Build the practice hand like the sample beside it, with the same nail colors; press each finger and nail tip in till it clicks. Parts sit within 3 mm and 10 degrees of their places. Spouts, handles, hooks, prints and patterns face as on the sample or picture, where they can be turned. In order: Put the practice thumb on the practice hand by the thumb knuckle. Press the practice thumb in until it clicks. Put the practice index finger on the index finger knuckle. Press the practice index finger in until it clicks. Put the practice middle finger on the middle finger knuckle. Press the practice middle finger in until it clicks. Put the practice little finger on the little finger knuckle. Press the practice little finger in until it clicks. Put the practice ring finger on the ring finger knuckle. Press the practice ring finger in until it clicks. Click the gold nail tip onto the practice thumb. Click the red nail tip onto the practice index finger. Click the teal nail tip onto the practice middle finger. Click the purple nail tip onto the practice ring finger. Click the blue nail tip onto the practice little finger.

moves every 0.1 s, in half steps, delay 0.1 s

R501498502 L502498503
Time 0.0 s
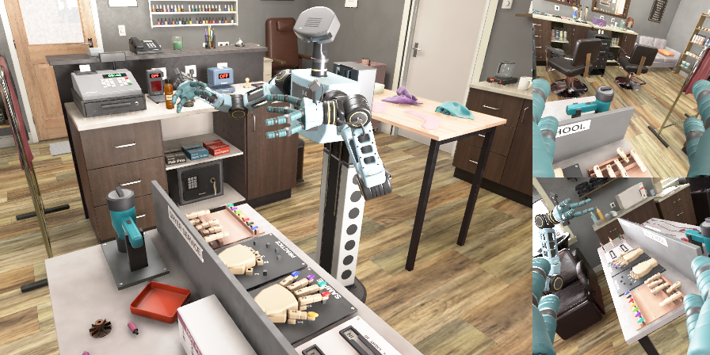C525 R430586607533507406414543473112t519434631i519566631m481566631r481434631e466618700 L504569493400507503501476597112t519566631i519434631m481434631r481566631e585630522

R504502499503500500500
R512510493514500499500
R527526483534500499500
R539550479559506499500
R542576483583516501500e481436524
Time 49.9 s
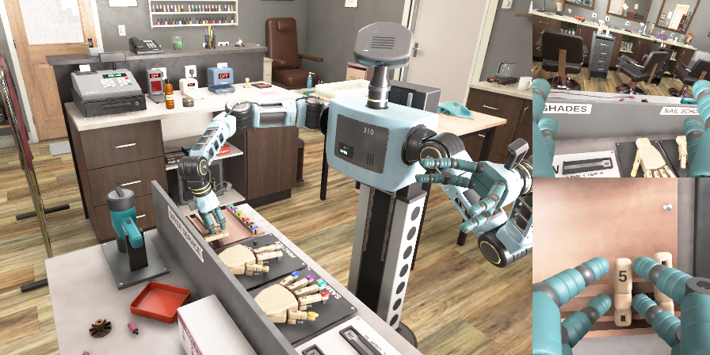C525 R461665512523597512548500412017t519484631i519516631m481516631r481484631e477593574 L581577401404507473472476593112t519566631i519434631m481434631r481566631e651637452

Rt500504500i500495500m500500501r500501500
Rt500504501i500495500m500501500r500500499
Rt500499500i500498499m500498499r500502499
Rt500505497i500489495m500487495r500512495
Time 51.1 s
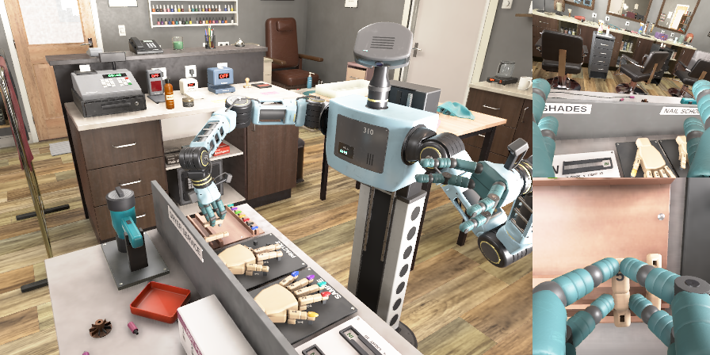C525 R462657512521597514556500417000t519491629i519507629m481514631r481487631e477590575 L581577401404507473472476593112t519566631i519434631m481434631r481566631e651637452

R523474498500406500500t500507496i500487493m500481491r500519491
R520484497502400499500t500508496i500486492m500480491r500521490
R519492496502400499500t500509496i500485492m500479490r500522490
R520496493500400500500t500510496i500484491m500478490r500523489
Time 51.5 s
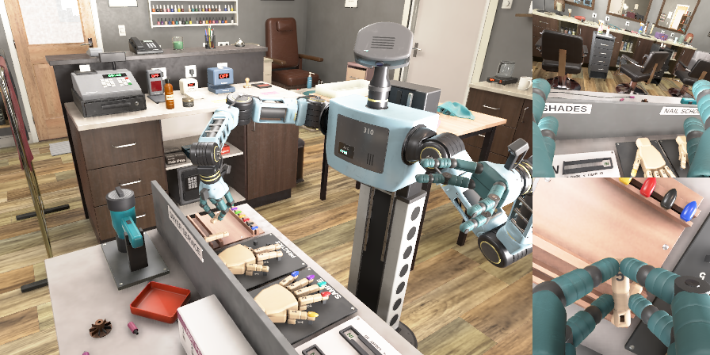C525 R466652511510597524592500460000t519491629i519507629m481513631r481487631e477587573 L581577401404507473472476593112t519566631i519434631m481434631r481566631e651637452

R518498491500400500500t500510495i500483490m500477489r500524488
R520498490500398500500t500511495i500481489m500476488r500525487
R520498487500400500500t500512494i500480488m500475487r500526486
R522500486500400500500i500479487m500474486r500527485
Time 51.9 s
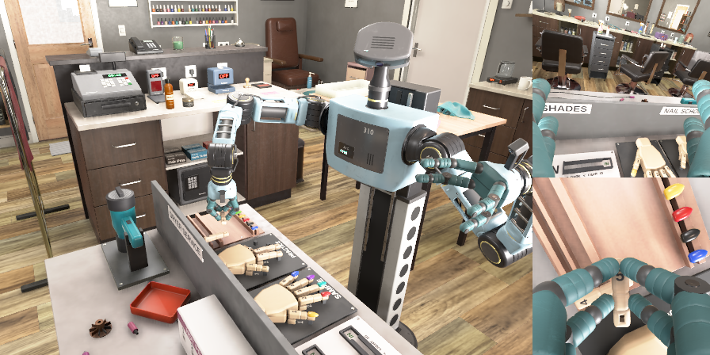C525 R469652509495597525598500522000t519491629i519507629m481513631r481487631e478585571 L581577401404507473472476593112t519566631i519434631m481434631r481566631e651637452

R521500485500400500500t500513493i500478486m500473485r500528484
R522500483500400500500t500514493i500477486m500472485r500529484e501488504
R523498481500400500500t500515492i500476484m500471483r500530482e500488507
R526498481500400500500e500488510
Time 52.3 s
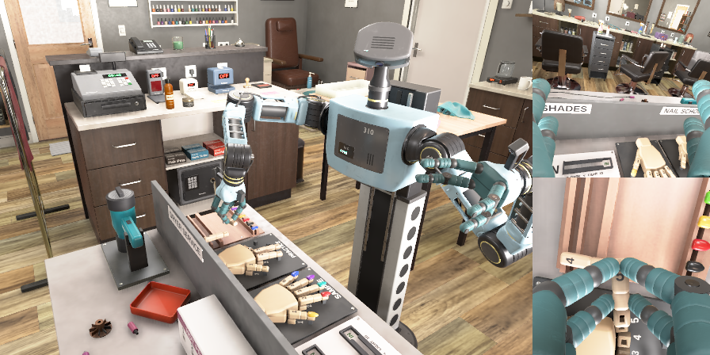C525 R472652506481597517567500575000t519491629i519507629m481513631r481487631e478584571 L581577401404507473472476593112t519566631i519434631m481434631r481566631e651637452

R527498480499400498500
R527498480499400498500
R529500479499400498500
R532500479500398500500
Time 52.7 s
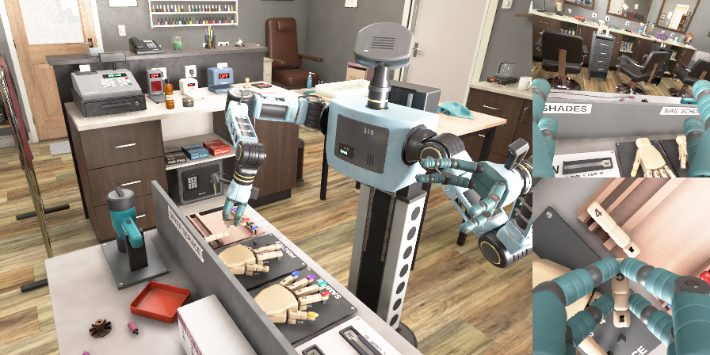C525 R477652501475597503510500599000t519491629i519507629m481513631r481487631e478583573 L581577401404507473472476593112t519566631i519434631m481434631r481566631e651638452

R535502479498398501500
R537504480498400501500
R542514479500406500500e497506510
R545524479500416500500e499508498
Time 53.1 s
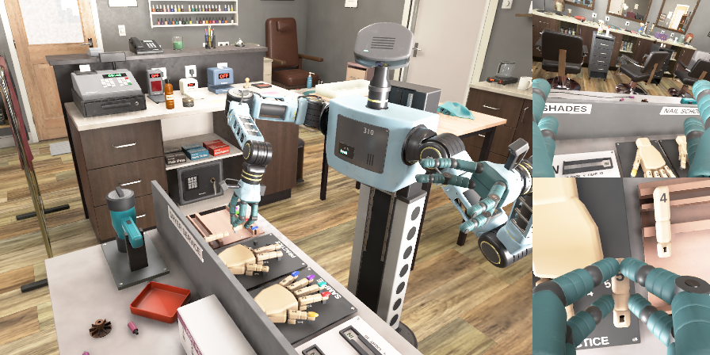C525 R483652496477597487450500586000t519491629i519507629m481513631r481487631e477583576 L581577401404507473472476593112t519566631i519434631m481434631r481566631e651638452

R535534484499444498500
R524538492499472498500
R512528499
hold
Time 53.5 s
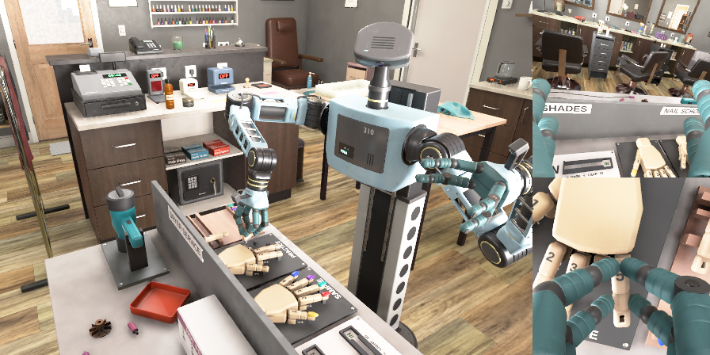C525 R489658493483597481425500566000t519491629i519507629m481513631r481487631e477586575 L581577401404507473472476593112t519566631i519434631m481434631r481566631e651637452

R500502503
hold
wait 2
R499506506497502502500
R496514508494504505500
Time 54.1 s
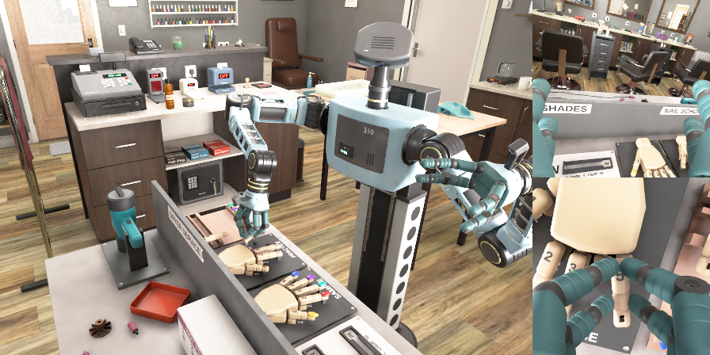C525 R489659493483597481425500566000t519491629i519507629m481513631r481487631e477586575 L581577401404507473472476593112t519566631i519434631m481434631r481566631e651637452

R497518510492504506500
R499516506494504505500
R501514504
R500512503
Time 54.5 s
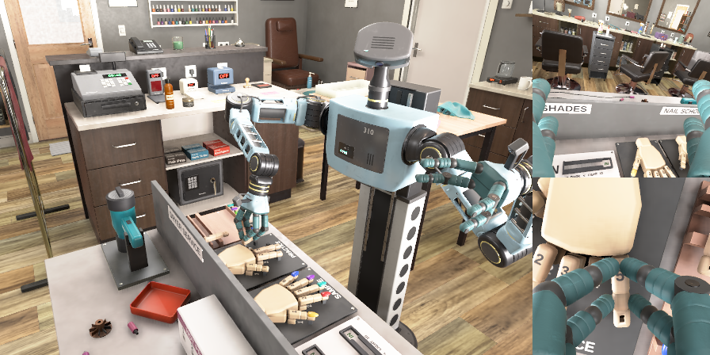C525 R488662494480595477427500568000t519491629i519507629m481513631r481487631e476588576 L581577401404507473472476593112t519566631i519434631m481434631r481566631e651637452

R500512503
R501512504
hold
hold
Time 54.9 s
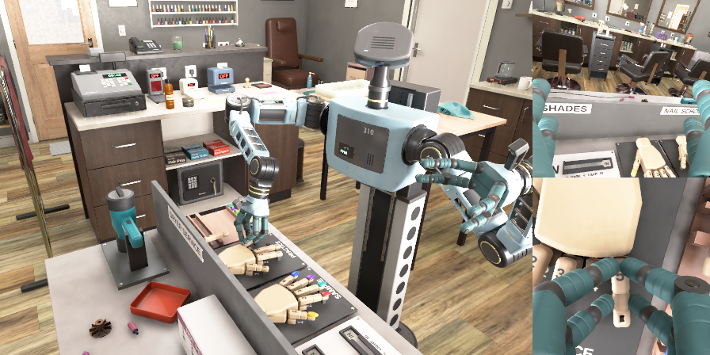C525 R488665494479595477427500568000t519491629i519507629m481513631r481487631e476589576 L581577401404507473472476593112t519566631i519434631m481434631r481566631e651637452

hold
Rt500512494i500480489m500477489r500524488
Rt500504498i500493497m500492497r500509497
Rt500499500i500501500m500501500r500499500
Rt500496500i500503500m500503500r500497500
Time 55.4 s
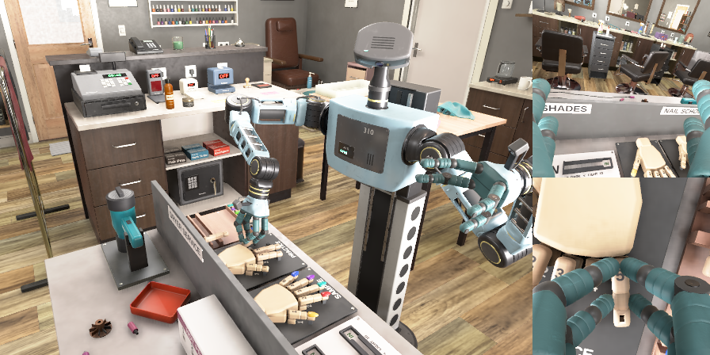C525 R488665494479595477427500568000t519491629i519507629m481514631r481486631e476589576 L581577401404507473472476593112t519566631i519434631m481434631r481566631e651637452

Rt500496500i500504500m500503499r500497499
Ri500504500
Ri500505501m500501500r500499500
Rt500497501i500506501m500501500
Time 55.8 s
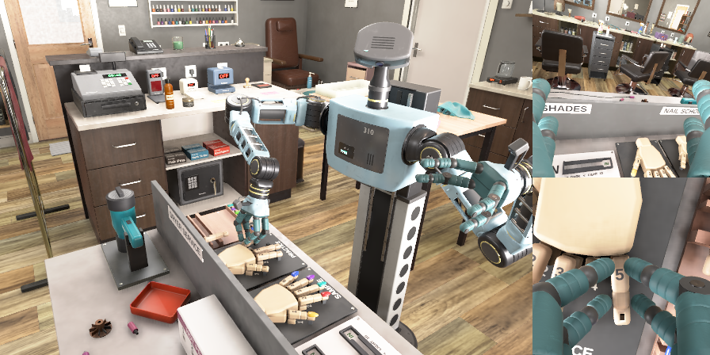C525 R489665494479595477427500568007t519487629i519511629m481517631r481483631e476589576 L581577401404507473472476593112t519566631i519434631m481434631r481566631e651637452

Rt500496501i500506501
Rt500496502r500499500
R501498502i500503501
R501490502
